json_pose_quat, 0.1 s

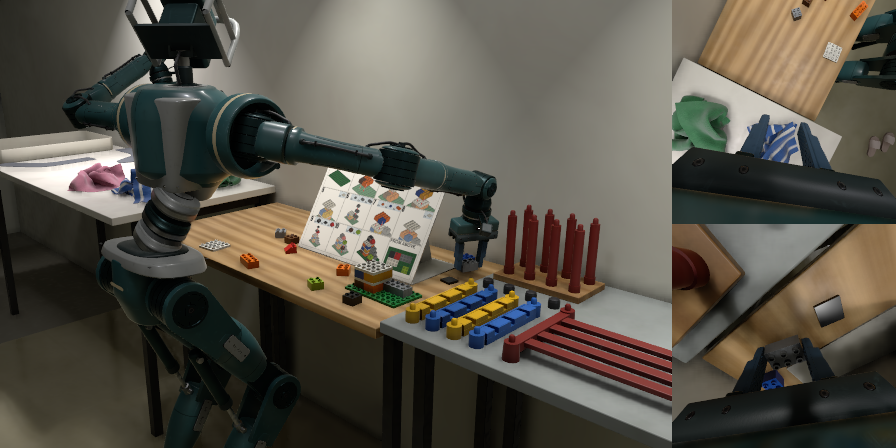R 524 -460 31, 7 15 -99, -91 43 0, 49. L 285 501 322, 9 -33 -94, -97 -24 -1, 40. Base. Camera -785 -1367 584, 66 70 -28, 73 -69 -1
{"right": {"position": [0.524, -0.460, 0.031], "rotation": [0.069, -0.534, 0.841, 0.046], "gripper": 0.049}, "left": {"position": [0.285, 0.501, 0.322], "rotation": [0.105, 0.776, -0.606, 0.139], "gripper": 0.040}, "base": [0.000, 0.000, 0.000]}

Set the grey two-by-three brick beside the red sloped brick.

{"right": {"position": [0.524, -0.460, 0.076], "rotation": [0.069, -0.534, 0.842, 0.047], "gripper": 0.039}}
